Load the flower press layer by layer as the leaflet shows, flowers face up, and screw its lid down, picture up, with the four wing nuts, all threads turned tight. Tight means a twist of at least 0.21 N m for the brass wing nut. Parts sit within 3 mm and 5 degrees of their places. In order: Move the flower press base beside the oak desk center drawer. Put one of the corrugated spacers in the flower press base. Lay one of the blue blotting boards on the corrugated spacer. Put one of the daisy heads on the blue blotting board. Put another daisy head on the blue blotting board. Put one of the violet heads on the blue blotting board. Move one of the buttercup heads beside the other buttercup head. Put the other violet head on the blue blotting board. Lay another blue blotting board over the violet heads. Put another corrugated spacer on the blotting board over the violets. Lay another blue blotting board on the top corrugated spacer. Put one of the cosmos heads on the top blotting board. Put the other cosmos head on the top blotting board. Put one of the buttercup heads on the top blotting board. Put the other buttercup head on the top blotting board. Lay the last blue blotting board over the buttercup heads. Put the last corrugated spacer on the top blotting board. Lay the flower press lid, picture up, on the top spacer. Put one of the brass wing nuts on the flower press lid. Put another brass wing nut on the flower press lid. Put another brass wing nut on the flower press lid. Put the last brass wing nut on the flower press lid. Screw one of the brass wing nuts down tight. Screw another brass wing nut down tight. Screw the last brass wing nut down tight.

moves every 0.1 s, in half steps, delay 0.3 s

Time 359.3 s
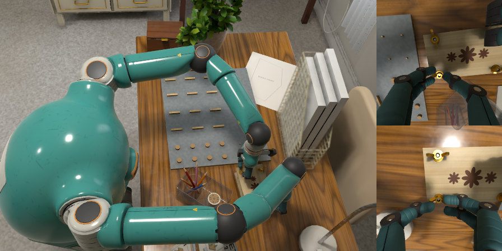C556 R581799377500600500478500597014t500484629i512515631m488515631e528718328 L559793402500600501502501400014t500516646i512486647m488484647e517722462

R495500503500390500500t500500499 L497500502502390499500
R494498502500390500500 L495500503502390499500
R494500502500388500500 L495498503500388500500
R494502499500388500500 L494500502500388500500e498482497
R494500499500390500500 L494500499500388500500
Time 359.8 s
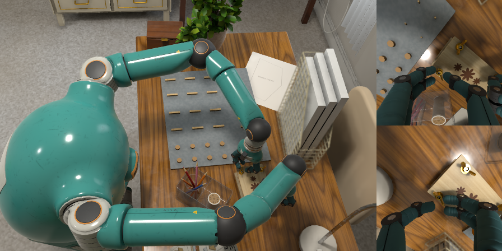C556 R580797377500600500417500555013t500484630i512515630m488515631e528719326 L558791403500600500570500428013t500516645i512486647m488486646e516718463

R495500496499390498500 L493500497502390499500
R495502496500388500500 L494500499501388502500
R497500495500390500500 L496500498500390500500
R498500494500390500500e500500493 L498500497502390499500
R498500494500388500500 L497500495502388499500e498480487
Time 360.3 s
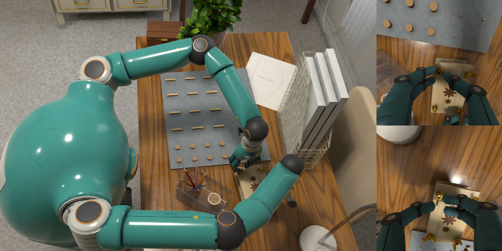C556 R579796377500600500415500448013t500484629i512515630m488515631e529722324 L557791403500600500594500533013t500516645i512486647m488486646e515714463

R499500496500390500500 L498500494500390500500
R499500496500390500500 L500500493500390500500
R501508497500416500500 L499510496500414500500
R501524497500458500500 L501526497500458500500
R500528500500514500500 L499528503500514500500
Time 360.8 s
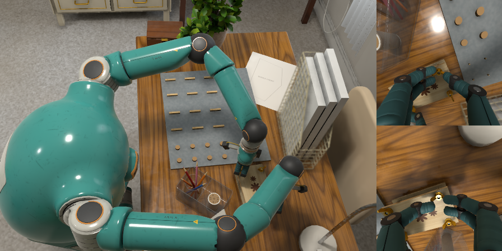C556 R578796376500600500501500400013t500484629i512515630m488515631e529723322 L556791402500600500520500598013t500516645i512486647m488485646e515710460

R499516503500568500500 L501516504500568500500
R500504507500602500500 L501504504498602501500
R500500507500612500500i500501500 L502500506498612501500
R502500506500614500500e500486510 L503500505498614501500e498510508
R503500505500612500500 L502502503500612500500m500499500
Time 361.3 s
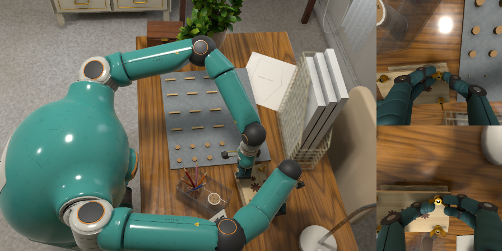C556 R578801375500600500526500403013t500484629i512515630m488515631e529726322 L556795402500600500495500600013t500516645i512486647m488485646e516712459

R503500505500612500500 L502502503500612500500t500501500
R505500504500612500500t500499500 L504502502500612500500
R505500504500612500500t500499501 L506500501498612501500m500499501
R506500501500612500500 L506500501498614501500
R506500501500612500500i500499500 L506500501500614500500m500499501
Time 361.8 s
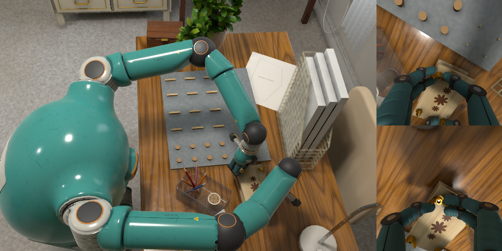C556 R578801377500600500423500436014t500484629i512515630m488515631e529724324 L557796403500600500589500546013t500516645i512486647m488486646e516716462

R506500498500614500500 L506500498500614500500
R506500498500612500500e500488510 L505502497498612501500t500499500e501508497
R505500497500614500500 L505500497498612501500
R505500497500614500500 L504500495499612498500
R504500495500612500500 L501502494499614498500
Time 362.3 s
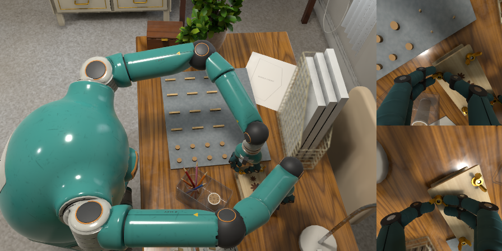C556 R580801378500600500406500534014t500484630i512515631m488515631e529723326 L558796403500600501585500447014t500517645i512486647m488485647e517720463

R502492496500584500500 L501492497498586501500
R502476499500534500500 L502474499500534500500
R499470503500478500500 L500468500500478500500
R498482504502428499500 L498482504500428500500m500500499
R495500503500398500500 L497498507500398500500e498484501
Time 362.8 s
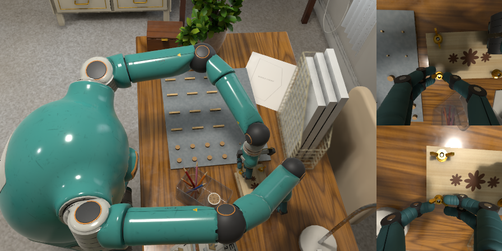C556 R581800377500600500475500597014t500483630i512515631m488515631e529720328 L559795402500600500504500400014t500516646i512486647m488485647e517722462

R497502502498390501500t500500499 L498500504502390499500
R495500503500390500500 L497498502502390499500
R494500502500390500500 L495500503500390500500
R494500499500388500500 L495500503500388500500
R496500501500388500500e499500496 L494500502500388500500
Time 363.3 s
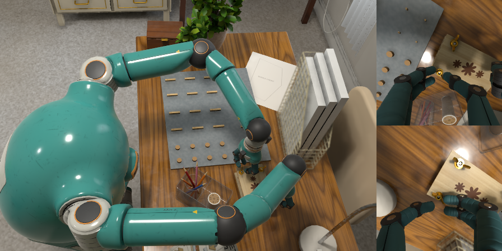C556 R581797377500600500423500564014t500483630i512515631m488515631e528720327 L558791403500600500562500422014t500516646i512486647m488485646e516718463

R494502499500390500500 L494500499501388502500
R494500499499390498500 L494500499501388502500e497480492
R495502496499388498500 L495500496502390499500
R497500495500388500500 L495500496502390499500
R497502492498390501500 L497502495500390500500
